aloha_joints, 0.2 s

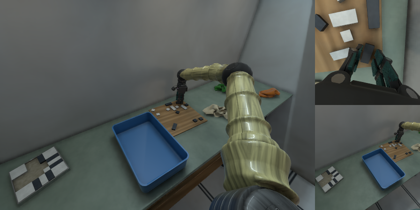R joints 108 56 37 56 -58 -65 -72, 807 -757 41, 1 0 -100, 87 -50 1, 36. Torso joints 663. Base. Camera 122 -53 706, 66 -46 -60, -57 -82 0
[1.877, 0.974, 0.644, 0.986, -1.012, -1.133, -1.249, 0.32, 0.663, 0.000, 0.000, 0.000]

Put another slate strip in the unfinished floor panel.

[1.873, 0.975, 0.642, 0.988, -1.011, -1.126, -1.248, 0.32, 0.663, 0.000, 0.000, 0.000]
